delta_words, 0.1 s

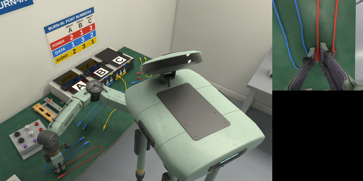R -386 1097 604, 0 100 0, 63 0 -78, 10. Base. Camera 1125, 1 67 74, 100 -1 0

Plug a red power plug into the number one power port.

R up 40 cw 3 close 10 B500500500
